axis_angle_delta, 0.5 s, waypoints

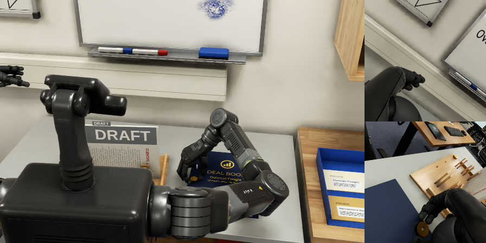R 471 -209 928, -1 0 -100, -36 93 0, 27, tips 15 26 124, 24 68 125, 7 68 125, -10 40 66, -22 39 60. L 527 341 1251, 50 -81 -30, -85 -52 -1, 96, tips 15 12 123, 21 -106 124, 4 -106 125, -13 -107 122, -28 -104 102. Base. Camera -687 -277 1823, 86 8 -50, 9 -100 -1

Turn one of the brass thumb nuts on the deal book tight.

right position: 0.0 0.0 -0.1; rotation: -0.01 0.00 -1.00 31.3; gripper: 0.5; thumb: 0.1 1.1 -0.1; index: 0.0 -0.6 -0.1; middle: 0.0 -0.6 -0.1; ring: 0.0 0.0 -0.3; little: 0.1 0.1 -0.2
left position: 0.0 0.1 0.0; rotation: 0.41 -0.74 0.53 0.1
base: 0.0 0.0 0.0
